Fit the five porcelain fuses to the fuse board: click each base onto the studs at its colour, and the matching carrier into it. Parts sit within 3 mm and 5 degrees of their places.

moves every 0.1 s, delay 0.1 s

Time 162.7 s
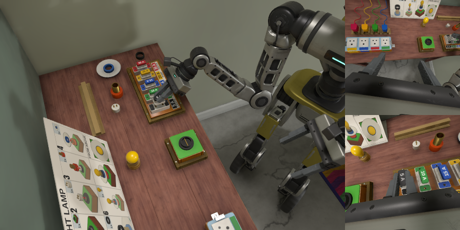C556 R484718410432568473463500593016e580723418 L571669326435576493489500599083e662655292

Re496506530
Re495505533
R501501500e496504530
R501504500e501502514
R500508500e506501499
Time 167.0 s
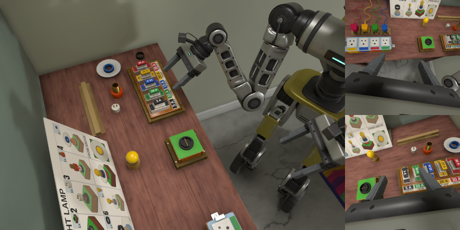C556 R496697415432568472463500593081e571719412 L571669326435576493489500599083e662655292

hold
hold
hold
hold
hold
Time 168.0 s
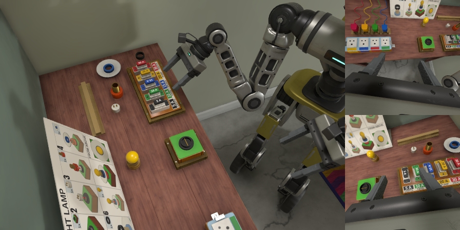C556 R496697415432568472463500593081e571719412 L571669326435576493489500599083e662655292

done
